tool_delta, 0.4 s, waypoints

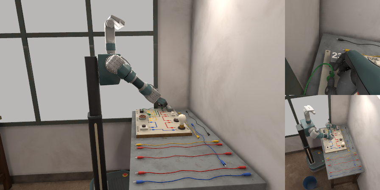R 182 471 1552, 10 90 43, 98 -1 -20, 9, tips 18 30 106, 18 65 108, 6 43 74, -10 41 65, -22 40 59. Base. Camera 1323, 0 22 98, 100 2 0

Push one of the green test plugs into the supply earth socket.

R502501499499501501491t500505500i501492500m500500500r500500500l500500500 B499500500
